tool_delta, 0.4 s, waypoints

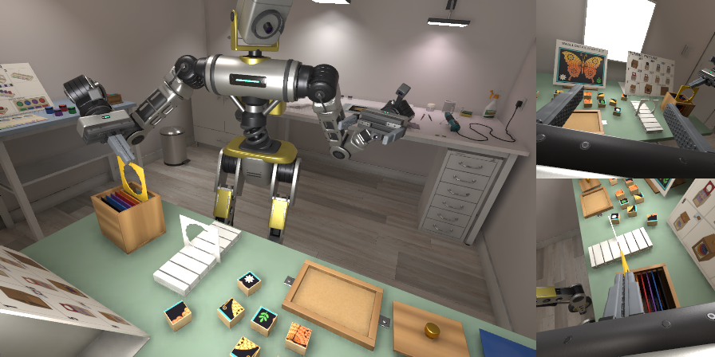R -328 283 608, 62 65 -44, -58 0 -81, 1. L 243 201 641, -71 7 -70, -70 -3 71, 110. Base. Camera 501, 2 47 88, 100 -5 0

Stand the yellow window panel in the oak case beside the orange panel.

R470500521500504500499 L500500500 B500500500
